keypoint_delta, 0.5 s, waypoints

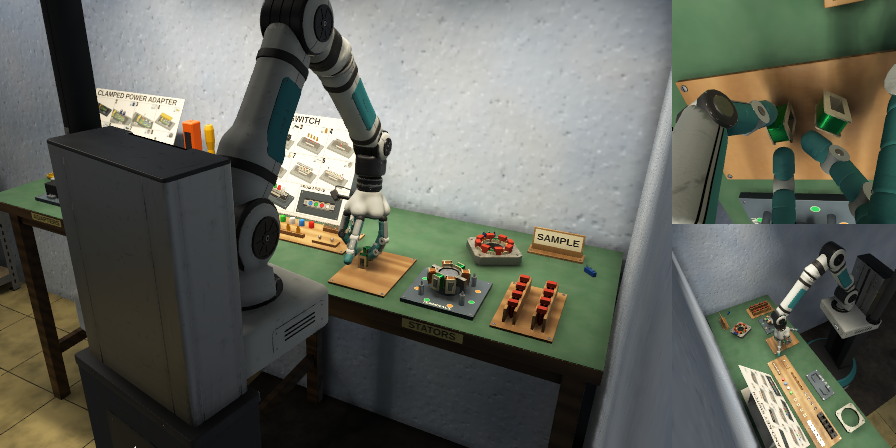R 68 598 1205, -6 99 -14, 100 5 -6, 28, tips 0 -22 147, 110 -35 132, 13 18 146, -13 18 146, -110 -35 132. Base. Camera 644, 0 40 92, 100 0 0

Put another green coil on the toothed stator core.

R499508500506501500498499500t500502500i503499497m499499500r501499501l496498495 B500500500
